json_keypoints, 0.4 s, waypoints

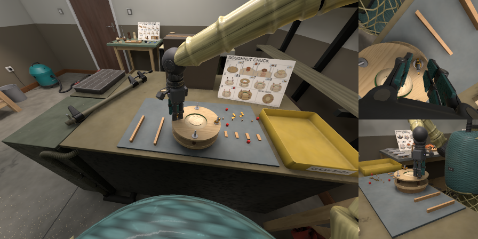R 557 85 148, 1 1 -100, 88 48 1, 36. Camera 132 11 517, 72 10 -69, 13 -99 0
{"arm": {"points": [556.6, 83.8, 268.3, 532.8, 71.0, 148.0, 582.0, 98.1, 148.5]}}

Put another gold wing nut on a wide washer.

{"arm": {"points": [567.5, 63.5, 310.1, 540.5, 51.3, 189.8, 595.9, 77.1, 190.3]}}
